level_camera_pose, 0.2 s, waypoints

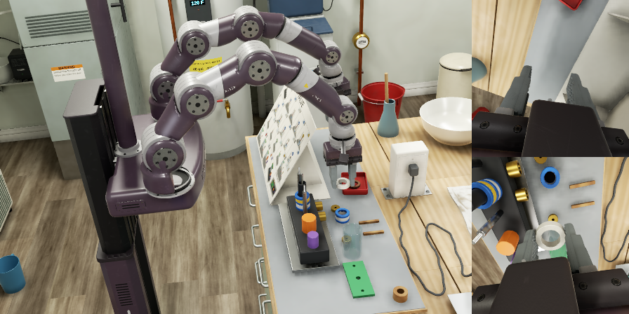R 210 940 1303, 1 100 0, 100 -2 7, 39. L 248 929 1658, 12 99 1, -96 12 -24, 51. Base. Camera 1131, -5 54 84, 100 9 0
R553735576501600500600498507039 L562732664512599501404512476051 B500500500

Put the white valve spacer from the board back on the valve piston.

R541728581500600500600500507033
